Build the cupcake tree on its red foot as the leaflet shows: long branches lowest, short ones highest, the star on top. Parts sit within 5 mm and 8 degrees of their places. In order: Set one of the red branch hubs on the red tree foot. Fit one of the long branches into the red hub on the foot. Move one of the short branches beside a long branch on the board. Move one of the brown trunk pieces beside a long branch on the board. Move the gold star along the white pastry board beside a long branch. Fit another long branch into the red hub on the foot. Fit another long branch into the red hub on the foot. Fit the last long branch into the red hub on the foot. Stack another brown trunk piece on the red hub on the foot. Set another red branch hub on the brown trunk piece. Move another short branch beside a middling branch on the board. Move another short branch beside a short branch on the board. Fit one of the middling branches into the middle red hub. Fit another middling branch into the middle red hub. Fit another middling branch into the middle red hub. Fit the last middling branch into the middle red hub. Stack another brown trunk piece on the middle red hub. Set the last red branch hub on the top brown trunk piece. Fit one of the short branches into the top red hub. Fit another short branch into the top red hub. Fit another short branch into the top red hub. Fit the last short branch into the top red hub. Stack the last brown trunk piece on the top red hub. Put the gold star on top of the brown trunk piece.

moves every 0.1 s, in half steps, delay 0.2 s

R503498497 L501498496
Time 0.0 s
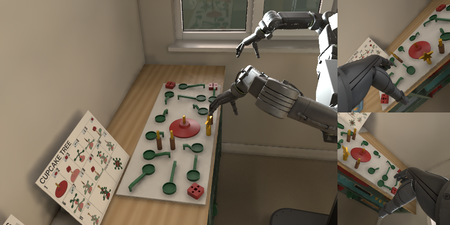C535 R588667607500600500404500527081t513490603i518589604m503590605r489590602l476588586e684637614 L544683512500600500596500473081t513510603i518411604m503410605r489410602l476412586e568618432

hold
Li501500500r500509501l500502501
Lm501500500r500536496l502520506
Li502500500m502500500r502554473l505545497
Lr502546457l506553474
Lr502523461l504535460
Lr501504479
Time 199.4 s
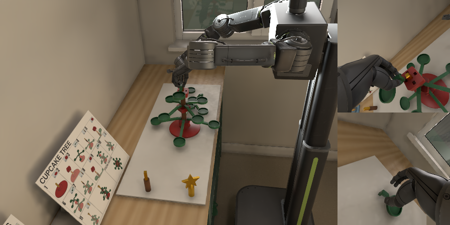C535 R502728657500600499502501600036t513515605i520564605m505564605r492534555l483533550e563637637 L502674558499600498598500480008t512472605i520453606m505452605r491465547l482465542e522604482

R503496493 L500500494t503485494i498510496m500506497r500499500
hold
hold
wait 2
L501504496501494503500e500500506
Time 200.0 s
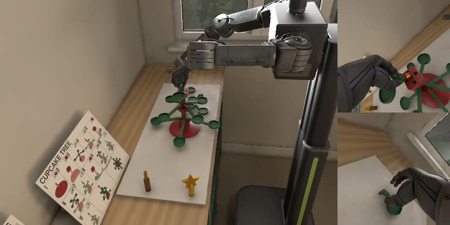C535 R502728656500600499502501600036t513515605i520564605m505564605r492534555l483533550e563637637 L501675558499600499598500480007t513472604i519453606m505452605r491464547l482465542e522604482

L501510496504490506500e500498513
L503516497e500494513
L503518497e500494513
L503518497
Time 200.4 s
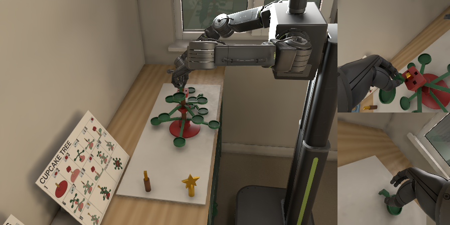C535 R502728656500600499502501600036t513515605i520564605m505564605r492534555l483533550e563637637 L501675558498600499598502482007t513472604i519453606m505452605r491464547l482465542e522604482

L503514499
L501512498
L501508498
hold
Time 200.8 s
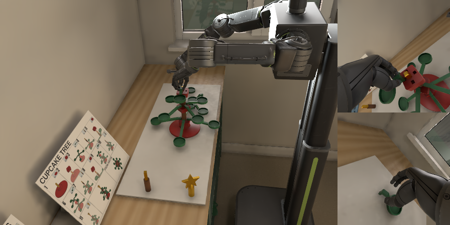C535 R502728656500600499502501600036t513515605i520564605m505564605r492534555l483533550e563637637 L501679558497600500599503484007t513472604i519453606m505452605r491464547l482465542e522604484

hold
L503500497
hold
hold
hold
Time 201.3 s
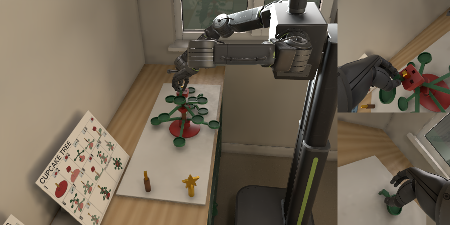C535 R502728656500600499502501600036t513515605i520564605m505564605r492534555l483533550e563637637 L501680558497600500599503484007t513472604i519453606m505452605r491464547l482465542e522604484

L503504499
L503512499
L503516497501500503500t502485496
L503516497501502503500
L503512497
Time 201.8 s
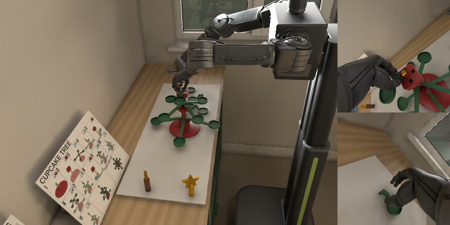C535 R502728656500600499502501600036t513515605i520564605m505564605r492534555l483533550e563637637 L501681558497600500599503484007t513472604i519453606m505452605r491464547l482465542e522605485

hold
hold
L501502498
L501502498
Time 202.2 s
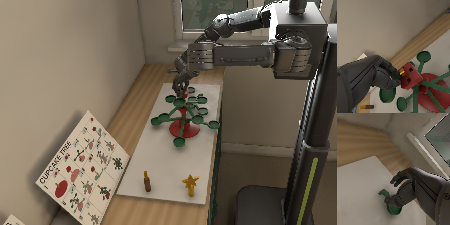C535 R502728656500600499502501600036t513515605i520564605m505564605r492534555l483533550e563637637 L501683558496600501598504483008t513472605i519453606m505452605r491464547l482465542e521607484

hold
hold
hold
hold
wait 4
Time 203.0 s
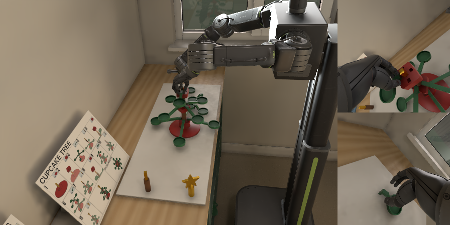C535 R502728656500600499502501600036t513515605i520564605m505564605r492534555l483533550e563637637 L501683558496600501598504483008t512472605i519453605m505452605r491464547l482465542e521607484

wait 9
R501506498500498500500t500505500i500495500m500495500 L503500499t501491498i499506498m500503499
R501516498 Lt500499500i500501500m500501500
R501528498t500505500m500495500 L503498499t500501500i500499500m500499500
R503532499t500504500i500495500m500495500 Lt500501500i500498500m500498500
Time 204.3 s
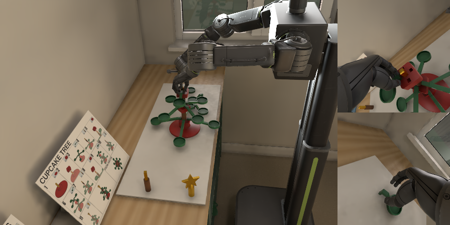C535 R502728656500600499501501600035t513516605i520563605m505563605r492534555l483533550e563637636 L501683558496600501598504483008t512473605i519453605m505452605r491464547l482465542e521607484

R503528499t500504500i500495500m500495500 Lt500502500i500497500
R503522497t500504500m500495500 Lt500503500i500497500m500497500
Rt500504500i500495500m500495500 Lt501508500i500491500m500492500r500501502l500501501
Rt500504500i500495500m500495500 L503498499t501509499i500491500m500492500r500502505l501502505
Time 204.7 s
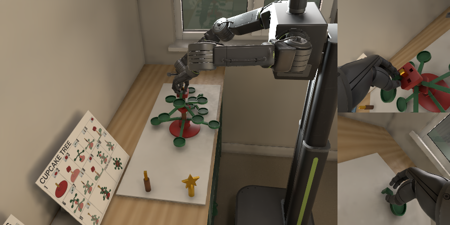C535 R502733656501600499501501600023t513522605i520557605m505556605r492534555l483533550e562642633 L501683558496600501598504483012t512474605i519451606m505450605r491464547l482465542e521607484

R503500497t500505500i500495500m500495500 L503494499t501509499i500492500r500500504l500501503
Rt500505500i500495500m500495500 L503490499m500497500r500501503l501502503
Rt500505500i500495500m500495500 L503482497t500499500r500500502l500501503
Rt500500499m500500499 L503476497l500501503
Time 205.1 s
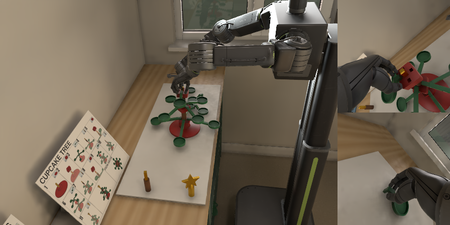C535 R502735656500600499501501600012t513526605i520551605m505551605r492534555l483533550e562643632 L501683558496600501598504483028t513482604i519442606m505442605r492466551l482466546e521607484

Rt500507498i499498499m500497498 L503476497t500496501r500500502l500500503
Rt501513496i499496498m499495497r500500497l500500498 L501482498t500498500e502482501
Rt502518494i498495497m499493497 Lr500500502e501488503
Rt502516494i499493497 L503494499
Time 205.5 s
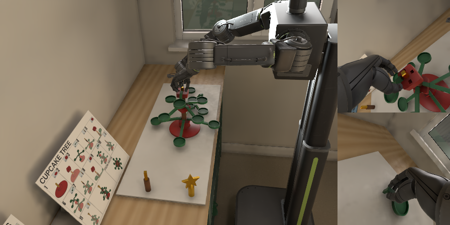C535 R502735656500600499501501600009t513527605i520548606m506549605r492534555l483533550e562643632 L502679558496600501598504483028t513482605i519441606m505441605r492466553l482467549e522604484

Rt502515495m500492497r500500498l500500498
Ri499492497r500500498
Rt501514495r500500498l501500498
Lr500501501
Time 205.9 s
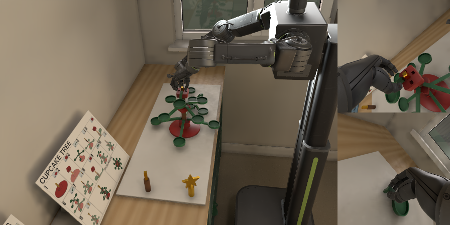C535 R502735656500600499501501600007t513529604i520549605m505549605r492534553l482533548e562643632 L501678558496600501598504483028t513481604i519441606m505441605r492466555l482467550e522603484

R504488495500498500500r500500498l500500498 L500498487
R504470489 L497496469500504500500
R502452471500492500500 L490492441500510500500
R502436443500484500500r500501498l500501498 L484488413501518498500
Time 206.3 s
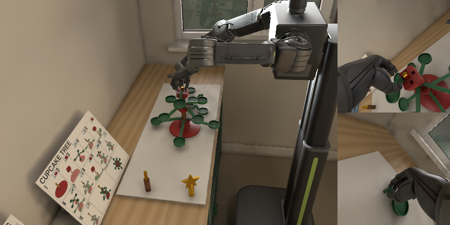C535 R502735656500600499500501600008t513529604i520549605m506549605r492534551l483533546e562643632 L501678557496600501598504483028t513481604i519441606m505441605r492466555l482467550e522603484

R505426414501472498500e498434529 L479486385499526497500e533480373
R505416391501460498500e495428524 L475484367500534496500e551478359
R506412383501452498500e493428519 L476482360500536496500e565490349
R505412378501446498500r499501499l500501499e493434512 L474482364500536496500e574510355
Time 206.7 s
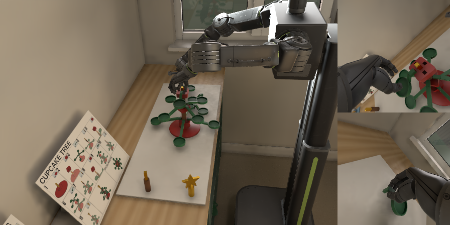C535 R502726648500600499492501600008t513529604i520549605m506549605r492534548l482534544e563635638 L499677545497600501597503475028t513481604i519441606m505441605r492467556l482467550e525602469

R507412381501442496500e495438507 L476482376499532497500e578524371
R506414383501438496500e490440498 L480486394499526497500e570520400
R505414384501436496500e491442496 L485488415498520499500e557512429
R504416386501434498500e488444491 L487490437498514499500
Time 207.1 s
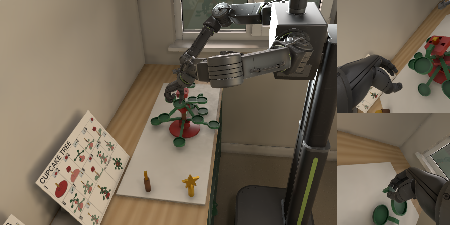C535 R503711629501600501464499593008t513529604i520549605m506549605r491535547l482535543e562623641 L494674523499600501589501455028t513481604i519441606m505441605r492467556l482467550e536601445

R506416387501434498500e490446488 L492492459
R507416385501434498500e487442482 L498496478
R505414384501436498500
R506412383501438498500
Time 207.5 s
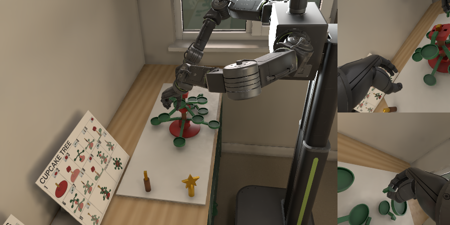C535 R503697610501600503433499574007t513529604i520549605m506549605r491535547l482535542e561613640 L492672511500600500585500447028t513481604i519441606m505441605r492467556l482467550e544603435

R505414384503442499500
R505418384503448499500e481448461
R506430393501456498500e478458455
R506444404500466500500e478468455
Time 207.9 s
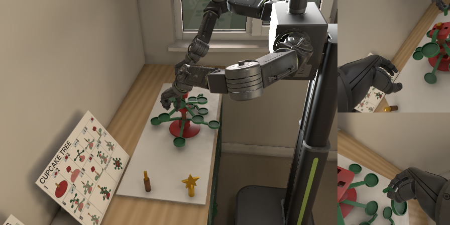C535 R503683590501600505411499546007t513529604i520549605m506549605r491535547l482535542e558604636 L491672509500600500585500447028t513481604i519441606m505441605r492467556l482467550e545603434

R506466423500474500500e481482461
R503490446500482500500
R504506467
hold
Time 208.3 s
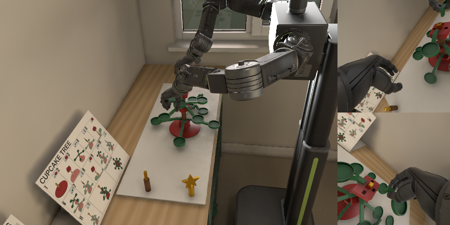C535 R504673573500600506403499524007t513529604i520549605m506549605r491535547l482535542e554598628 L491672509500600500585500447028t513481604i519441606m505441605r492467556l482467550e545603434

hold
hold
hold
hold
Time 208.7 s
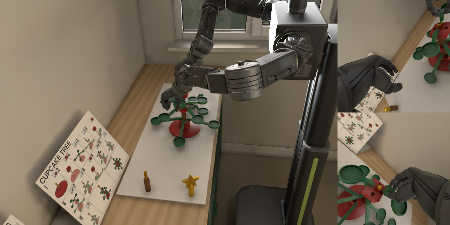C535 R504674569500600506402499521007t513529604i520549605m506549605r491535547l482535542e553599627 L491672509500600500585500447028t513481604i519441606m505441605r492467556l482467550e545603434

hold
R502500505 L503498503
L504498506
hold
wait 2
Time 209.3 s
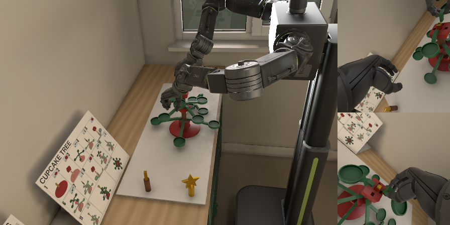C535 R504674570500600506402499521007t513529604i520549605m506549605r491535547l482535542e553599627 L491672510500600500585500447028t513481604i519441606m505441605r492467556l482467550e545603434

hold
R503504497509502499500
R502510494515504499500e482490457
R502514494515504499500e482484452
R501512496e488484463
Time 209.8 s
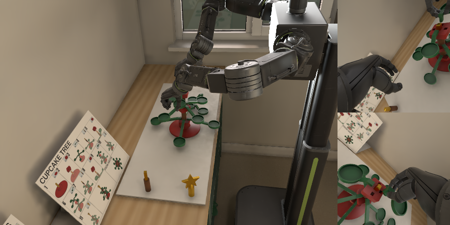C535 R504675570501600508402499521007t513529604i520549605m506549605r491535547l482535542e553599626 L492672510500600500585500447028t513481604i519441606m505441605r492467556l482467550e545603434

R503508499e494490481
R503508503t502515495m499491496r500501500
R503508503
R503512503
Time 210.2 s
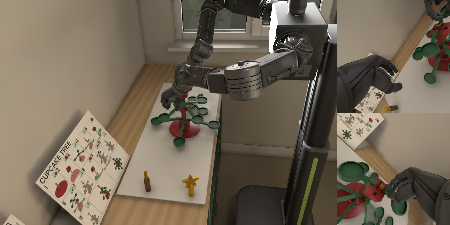C535 R504677569501599513403498523007t513529604i520549605m506549605r491535547l482535542e551596620 L491672510500600500585500447028t513481604i519441606m505441605r492467556l482467550e545603434

R503510503
R504508501
R504504501
hold
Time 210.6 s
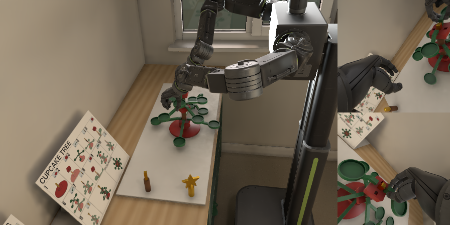C535 R504679569501599513403498523007t513529604i520549605m506548605r491536547l482535542e550597620 L491672510500600500585500447028t513481604i519441606m505441605r492467556l482467550e545603434

hold
hold
R503506503500498500500
R503510503498496499500
R503514503496494499500
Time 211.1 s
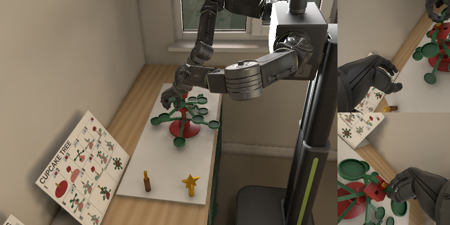C535 R504679569501599513403498523007t513529604i520549605m506548605r491536547l482535542e550598620 L492672510500600500585500447028t513481604i519441606m505441605r492467556l482467550e545603434

R504514501
R504510501
R502506501497498501500
hold
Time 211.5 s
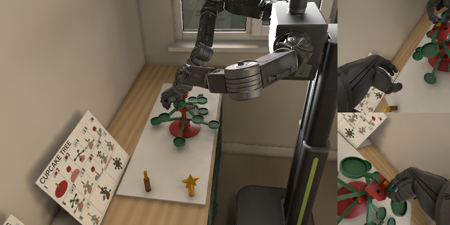C535 R504682569501599512402499520007t513529604i520549605m506548605r491536547l482535542e550599621 L491672510500600500585500447028t513481604i519441606m505441605r492467556l482467550e545603434

hold
hold
R503498503t500511496i499495498m499494497
Rt500504499i500498500m500498499
Rt500499500i500501500m500501500
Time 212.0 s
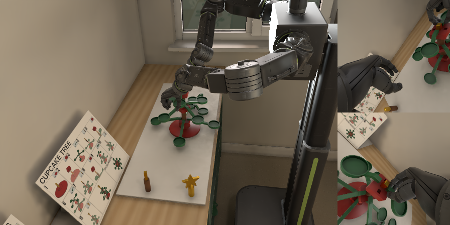C535 R504682569501599511402499519007t513529604i520549605m506548605r491536547l482535542e550600621 L492672510500600500585500447028t513481604i519441606m505441605r492467556l482467550e545603434

Rt500499500
R504498501t500498500i500502500m500502500
Rt500498500i500503500m500502500
R504496501t500495500i500506500m500507500r500499501l500500501
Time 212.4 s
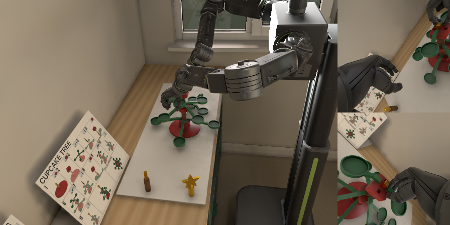C535 R504682569501599511402499519011t513527605i520550605m506550606r491536547l482535542e551600621 L491672510500600500585500447028t513481604i519441606m505441605r492467556l482467550e545603434

R502492501t500490500i500511500m500511500r500500503l501498502
R503476499t500486500i500515500m500516500r500498505l500499503
R503456499500496500500t500483500i500518500m500517500r500499503l501498505
R500430504500488500500t500481500i500519500m500518500r500498504e519454518
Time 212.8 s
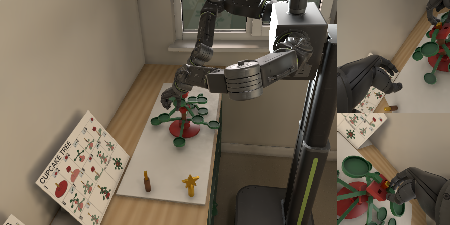C535 R504682569501599511402499519021t513522605i520556605m506556606r491536548l482535543e551599621 L491672510500600500585500447028t513481604i519441606m505441605r492467556l482467550e545603434

R498414516500478500500t500481500i500519500m500518500e532444535
R493426540498472499500t500486500m500514500r500499503l500500502e543452555
R488454566498466499500t500492499e550476572
R481500589496458500500m500503499e555506587
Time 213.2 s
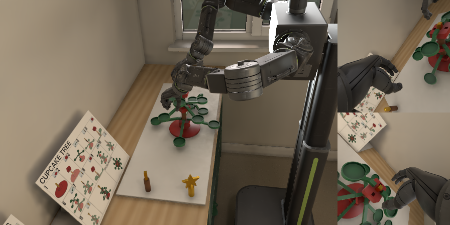C535 R503671570500599511401499512071t513498605i520582606m506580606r491534553l482533548e555591627 L491672510500600500585500447028t513481604i519441606m505441605r492467556l482467550e545603434

R476538604496448500500r500500501l500500501e555542593
R475566612496440500500e556566594
R477580613496436499500e556580585
R483586607496434499500e549580568
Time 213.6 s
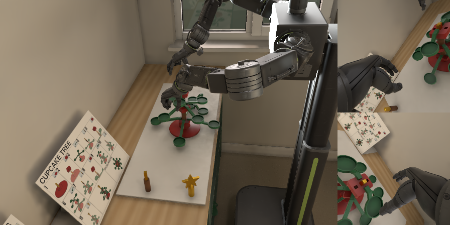C535 R500669582498600509400499491080t513493604i520585605m506585605r491533555l482533549e562592638 L492672510500600500585500447028t513481604i519441606m505441605r492467556l482467550e545603434

R489588598494434498500e539578549
R502592586494432500500e533586536
R519598575496430500500e539610534
R543604557495428502500e543620527
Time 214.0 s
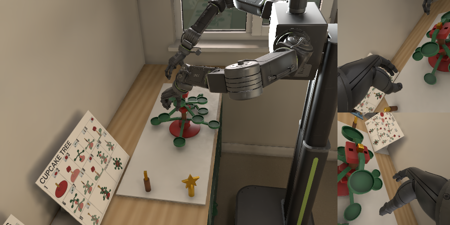C535 R497683599498600506411501455080t513493604i520585605m506585605r492533555l482533550e570605650 L492672510500600500585500447028t513481604i519441606m505441605r492467556l482467550e545603434

R568604534496428500500
R588600510496428499500
R602594491496428499500
R607590476497432497500
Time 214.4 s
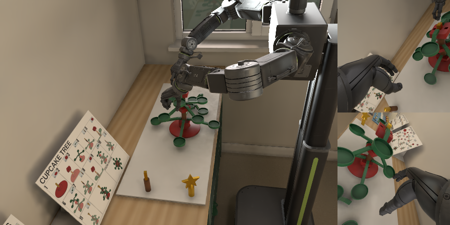C535 R502700610498600502436500423080t513493604i520585605m506585605r492533555l482533550e577622655 L491672510500600500585500447028t513481604i519441606m505441605r492467556l482467550e545603434

R609588473499436497500e519552496
R605584471499444497500
R597578475499452497500
R585564479499462497500
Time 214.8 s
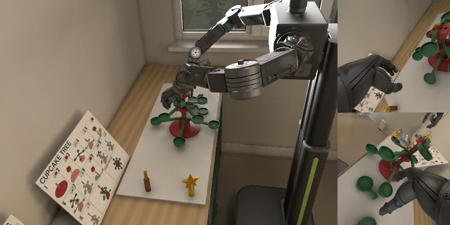C535 R519716607499600500470500405080t513493604i520585605m506585605r492533555l482533550e582634655 L492672510500600500585500447028t513481604i519441606m505441605r492467556l482467550e545603434

R569552481499472497500
R536536479501484498500
R503522475
R476512474500496500500
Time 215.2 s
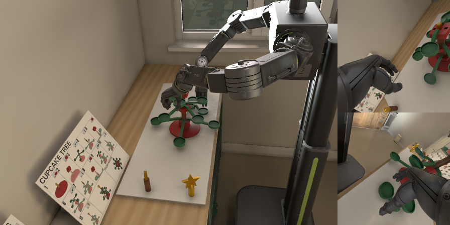C535 R533728603500600499494499400080t513493604i520585605m506585605r492533555l482533550e585640655 L492672510500600500585500447028t513481604i519441606m505441605r492467556l482467550e545603434

R465504474500498500500
R473500481
R485498490
hold
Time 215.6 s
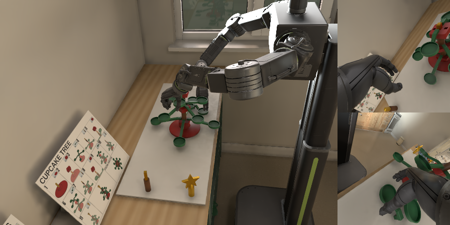C535 R531731599501600499498499400080t513493604i520585605m506585605r492533555l482533550e581644650 L491672510500600500585500447028t513481604i519441606m505441605r492467556l482467550e545603434

hold
hold
hold
R502508501t500505500i500496500m500495500e494502493
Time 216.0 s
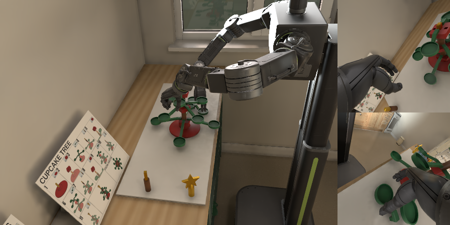C535 R530731598500600500498500400080t513493604i520585605m506585605r492533555l482533550e580644650 L492672510500600500585500447028t513481604i519441606m505441605r492467556l482467550e545603434

R502520501t500506500i500495500m500494500e493510489
R503530499e493516485
R503536499t500505500i500496500m500495500e494524483
R503534499t500505500i500495500m500495500e496522483
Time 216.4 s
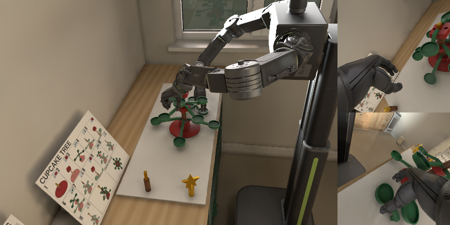C535 R530733598501600500498500400070t513498604i520581605m506581605r492533555l482533550e579645648 L492672510500600500585500447028t513481604i519441606m505441605r492467556l482467550e545603434

R502526501t500506500m500495500
R502514501t500505500i500496500m500495500
Rt500505500i500495500m500495500
Rt500505500m500495500
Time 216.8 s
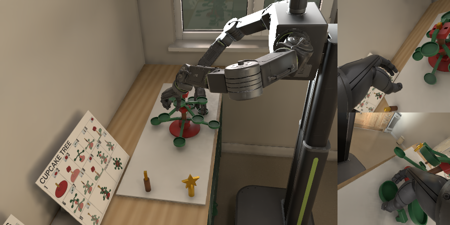C535 R530738598501600500498500400061t513503604i520576605m506576605r492533555l482533550e579648647 L492672510500600500585500447028t513481604i519441606m505441605r492467556l482467550e545603434

Rt500505500i500495500m500498500
Rt500499500i500495500m500501500
Rt500504500i500498500m500498500
Rt500510500i499496500m500495500r500501498l501500499
